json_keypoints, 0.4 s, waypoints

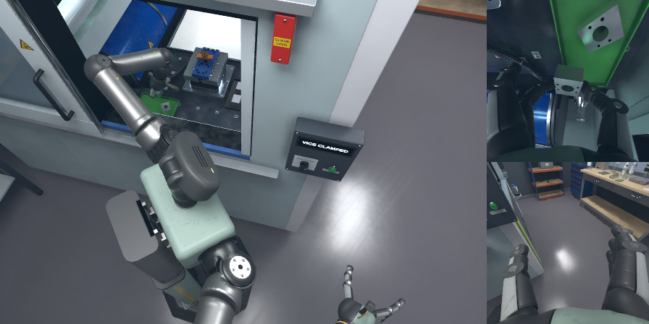R 399 -453 365, 89 27 -35, 32 -94 9, 126, tips 0 -75 145, 23 74 147, 0 74 147, -23 74 147. L 168 749 88, -17 39 -90, -80 -59 -11, 33, tips 0 27 144, 23 -78 145, 0 -24 146, -23 -79 145. Base. Camera 22 -381 1349, 23 41 -88, 88 -48 0
{"right": {"points": [291.6, -486.1, 407.0, 375.3, -384.4, 358.4, 422.6, -522.0, 371.2], "thumb": [0.0, -75.3, 145.1], "index": [23.0, 73.7, 146.7], "middle": [0.0, 73.7, 146.7], "ring": [-23.0, 73.7, 146.7]}, "left": {"points": [188.7, 702.1, 196.3, 147.2, 733.7, 85.0, 189.5, 765.2, 90.9], "thumb": [0.0, 26.6, 144.1], "index": [23.0, -77.7, 144.9], "middle": [0.0, -24.2, 145.8], "ring": [-23.0, -78.8, 144.7]}, "base": [0.0, 0.0, 0.000]}

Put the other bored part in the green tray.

{"right": {"points": [291.2, -486.3, 407.0, 375.0, -384.5, 358.5, 422.2, -522.2, 371.2], "index": [23.0, 73.6, 146.8], "middle": [0.0, 73.6, 146.8], "ring": [-23.0, 73.6, 146.8]}, "left": {"points": [160.0, 693.0, 153.5, 118.7, 721.9, 43.0, 144.8, 749.3, 46.9], "thumb": [0.0, -3.0, 131.6], "index": [23.0, -77.3, 145.1], "middle": [0.0, 18.3, 123.3], "ring": [-23.0, -77.5, 145.5]}, "base": [-0.1, -0.1, 0.000]}
